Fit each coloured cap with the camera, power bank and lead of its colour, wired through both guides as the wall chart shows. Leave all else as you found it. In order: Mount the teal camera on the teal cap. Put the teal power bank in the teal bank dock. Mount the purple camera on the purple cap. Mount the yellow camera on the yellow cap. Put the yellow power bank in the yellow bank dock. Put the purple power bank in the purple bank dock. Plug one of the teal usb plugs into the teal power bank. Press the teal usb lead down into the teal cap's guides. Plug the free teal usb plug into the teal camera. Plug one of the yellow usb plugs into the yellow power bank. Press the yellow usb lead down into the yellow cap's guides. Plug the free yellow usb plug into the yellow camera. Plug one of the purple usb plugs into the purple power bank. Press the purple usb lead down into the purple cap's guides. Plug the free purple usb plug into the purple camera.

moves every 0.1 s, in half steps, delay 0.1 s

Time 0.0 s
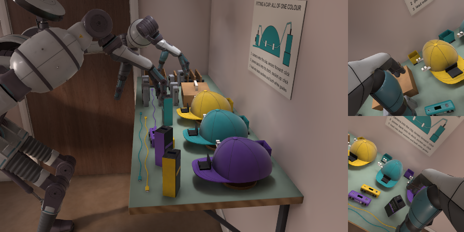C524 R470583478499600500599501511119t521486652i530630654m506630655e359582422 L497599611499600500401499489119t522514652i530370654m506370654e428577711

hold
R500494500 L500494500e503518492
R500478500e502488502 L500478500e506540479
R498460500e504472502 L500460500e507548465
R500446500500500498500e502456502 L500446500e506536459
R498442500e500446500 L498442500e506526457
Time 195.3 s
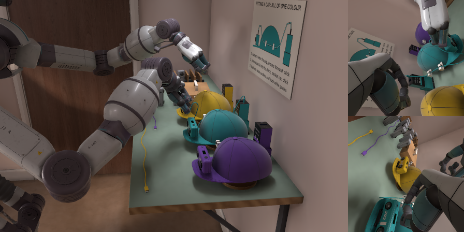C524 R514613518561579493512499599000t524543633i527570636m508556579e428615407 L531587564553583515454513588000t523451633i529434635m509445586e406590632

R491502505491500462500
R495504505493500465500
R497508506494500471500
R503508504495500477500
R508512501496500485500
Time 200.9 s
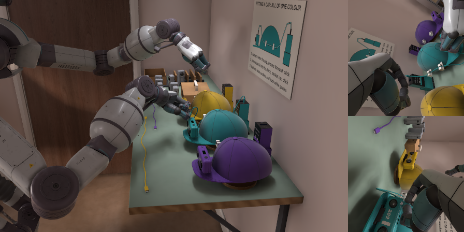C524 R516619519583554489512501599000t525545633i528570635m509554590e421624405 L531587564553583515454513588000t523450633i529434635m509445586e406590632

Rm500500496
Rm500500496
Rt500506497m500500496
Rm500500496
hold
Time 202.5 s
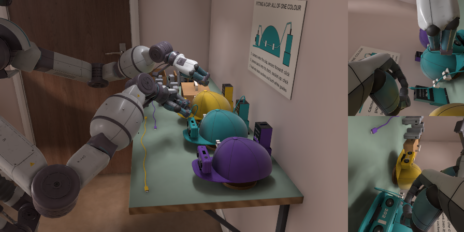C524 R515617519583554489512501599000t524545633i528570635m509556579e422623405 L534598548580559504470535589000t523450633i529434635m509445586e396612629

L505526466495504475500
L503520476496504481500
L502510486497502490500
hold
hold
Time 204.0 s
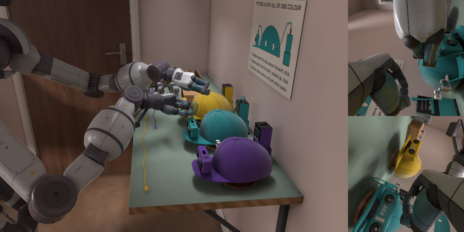C524 R517615519593524472529500596000t525545634i527569635m509556579e415636413 L535602541589546500479542588000t523450633i528434635m509445586e393619626

hold
hold
hold
hold
L499502504491506491500
L501504510482510481500
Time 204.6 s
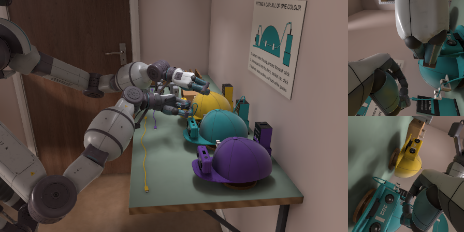C524 R518615519593522472529500596000t525545634i527569635m509556579e414636413 L535602541590544498481544588000t523450633i528434635m509445586e393619626

L500506514481510479500t501498500
L500504512484508484500
L501502506489506488500
L501502506493504491500
L500502502495502495500
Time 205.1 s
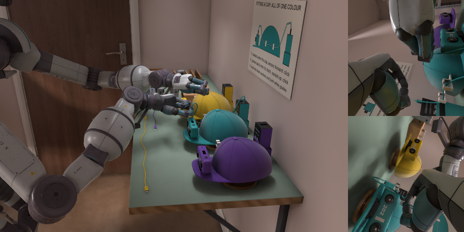C524 R518615519593522472529500596000t525545634i527569635m509556579e414636413 L536603543594531487492556582000t523450633i528434635m509445586e390610635

hold
hold
hold
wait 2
R498504500t501509495
R496508501i501494498
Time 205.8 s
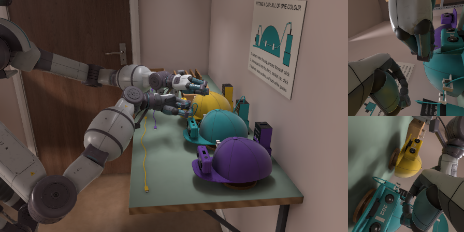C524 R517616519593522472529500596000t525545634i527569635m509556579e414636413 L536603543594530487493558581000t523450633i528434635m509445586e390608636

R498510502
R500510500
R500510500
R500510500
hold
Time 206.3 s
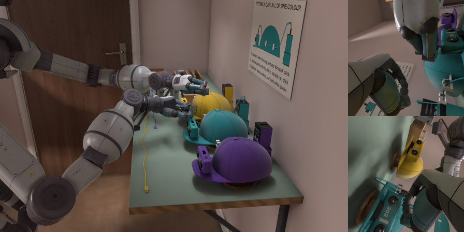C524 R517618519593522472529500596000t524545634i527569635m509556579e413637413 L536603543594530487493558581000t523450633i528434635m509445586e390608636

hold
Lt500499499
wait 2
R500502500
Lt501499499
R500504500
hold
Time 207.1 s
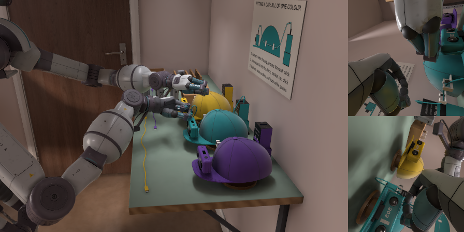C524 R517619519593522472529500596000t524545634i527569635m509556579e413637413 L535603543594530487493558581000t523450632i528434635m509445586e390608636

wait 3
Rt501505497i501497499
Rt501500500i500499500
Rt500499500i500501500
hold
R502502498t500499500i500502500
Rt500498500i500502500
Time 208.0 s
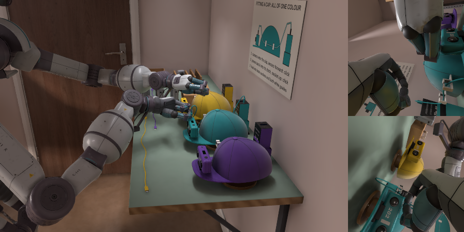C524 R517619519593523472529500596000t524544634i527570635m509556579e413638413 L536603543594530487493558581000t523450632i528434635m509445586e390608636

Rt500495500i499505500
Ri499505500
Rt500498500m500499503
Ri500501500m500499507 Lt500498500
Rm500500507
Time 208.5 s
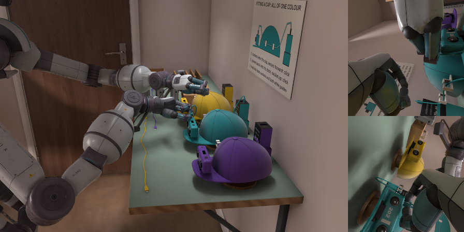C524 R517619519593522472529500596006t524540634i526576635m509556580e413638413 L536603543594530487493558581000t523450632i528434635m509445586e390608636

Rm500500507
Rm500500507 Lt501498499
Rm500499506
Rm500500503
R500500500502498502500m500500502
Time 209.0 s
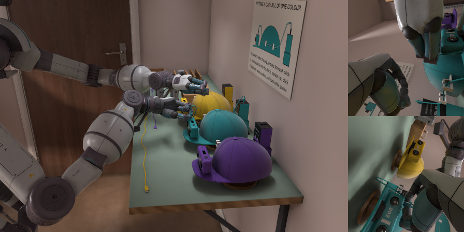C524 R517619519593522472529500596005t524540634i527576635m509555592e413638413 L536603543594530487493558581000t523450633i528434635m509445586e390608636

R500494500505490507500m500500501
R500488498507478511500
R503484496508470513500e519448436
R503486494510468515500e521440430 Lt500499499
R503486496512468516500e521436434
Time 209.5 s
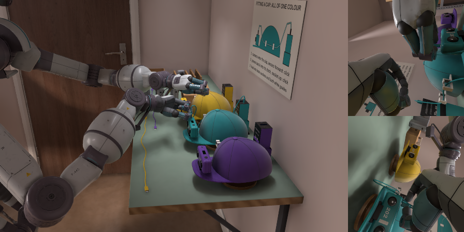C524 R517617519594530487515497599005t524540634i527576635m509555593e416629403 L536603543594530487493558581000t523450633i528434635m509445586e390608636

R504486497512468516500
R506486497510468515500
R504490497510468515500
R504492497510468515500
R507496495510468515500
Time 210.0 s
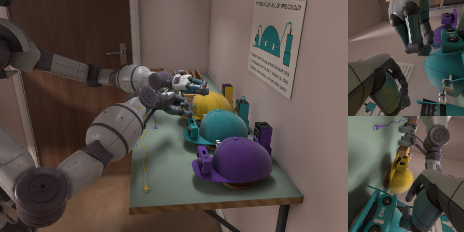C524 R518615520590542514490488599005t524540634i527576635m509555593e421612388 L536603543594530487493558581000t523450633i528434635m509445586e390609636

R509498495510472515500
R506500497508476513500
R506500497507480511500
R507498495505488507500
hold
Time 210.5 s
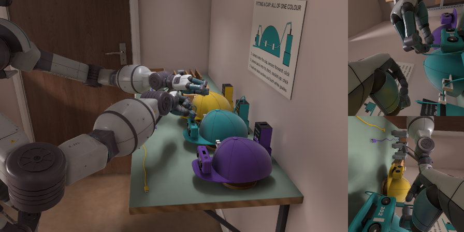C524 R519615520580549535472479594005t524540634i527576635m509555593e426591381 L536603543594530487493558581000t523450633i528434635m509445586e390609636

R500502500500498502500
R500498500
hold
hold
hold
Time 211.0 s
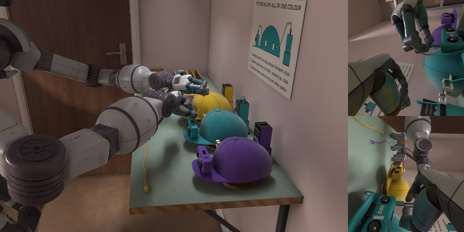C524 R519615520579549536471479593005t524540634i527576635m509555593e426590381 L536603543594530487493558581000t523450633i528434635m509445586e390609636

R500502498
Rt500502499i500499500
Rt500505500i500496501
hold
Rt500504500i501495500
Rt500504500i501494500
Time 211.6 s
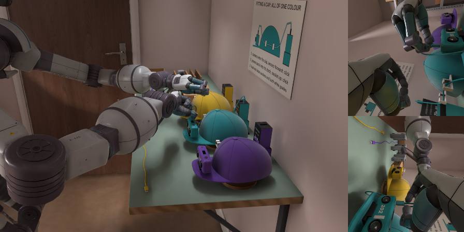C524 R519615520579549536471479593000t524544634i527572636m509555593e426590380 L536603543594530487493558581000t523450633i528434635m509445586e390609636

hold
Rt500504500i500495500
Rt500504500i501495499
Rt500505499i501494498
Rt500505499i500498499
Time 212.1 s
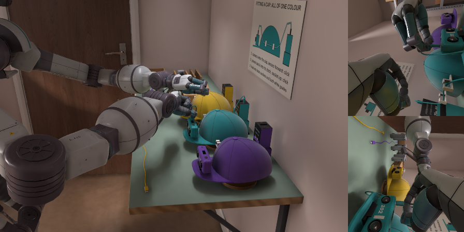C524 R519615520579549536471479593000t524548634i528567636m509555593e426590380 L536603543594530487493558581000t523450633i528434635m509445586e390609636

Rt500502498i500497498
Rt500504497i501495497m500500498
Rm500499496
R500504500498508500500t500505497
R500506502498516500500m500500496
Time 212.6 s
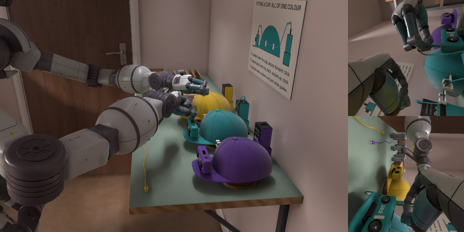C524 R519615520579549536471479593000t524548634i528566636m509554590e426591381 L536603543594530487493558581000t523450633i528434635m509445586e390609636

R500508502500524500500i501495498m500500496
R500508500500530500500t501506497i501494497m500500496 Lt501498500
R502508500500534500500i501493497m500500496
R502508500500538500500t501507497i501492496m500500496
R502508500500538500500t502508496m500500496 Lt501498499
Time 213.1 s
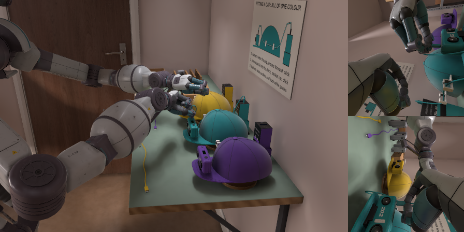C524 R519615519585550517492479598000t524549633i528566635m509554584e421612389 L535603543594530487493558581000t523450633i528434635m509445586e390609636

R502508500500538498500t502509496i502491496m500500496
R502508498500538498500m500501497
R502510500500538498500
R502510500500538500500m500501499
R502510500498538500500
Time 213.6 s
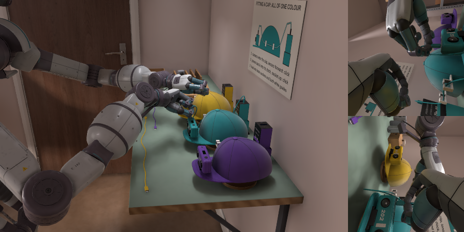C524 R519615518586550491522479595000t524550633i529565635m509555579e418628405 L535603543594530487493558581000t523450633i528434635m509445586e390609636

R502512500498534500500
R502516498498522498500 Lt500499499
R502520498
R501522496498504500500
R502526498
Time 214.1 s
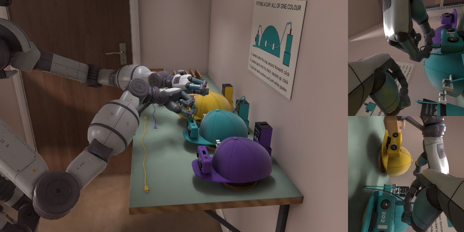C524 R519615518583550475540478589000t524550633i529565635m509556579e417634414 L535603543594530487493558581000t523450633i528434635m509445586e390609636

hold
R504526499
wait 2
R504524499
R502516498
R502508500500500500500t501507496
